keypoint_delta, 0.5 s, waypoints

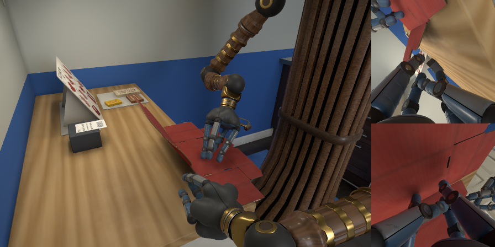R 109 483 687, -30 74 -61, -40 -67 -62, 0, tips 0 28 160, 24 5 188, -1 36 190, -41 -12 191. L 25 458 469, -41 38 83, 29 92 -28, 0, tips 0 -29 159, 32 -5 190, -1 -37 190, -24 -3 188. Base. Camera 1382, 1 46 89, 100 -1 0

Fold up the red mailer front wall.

R474471482522534553516543550t500502499i509500502m500498499r484486497 L598489518478500487477500486t500498499i500500500m500503499r492500501 B500500500
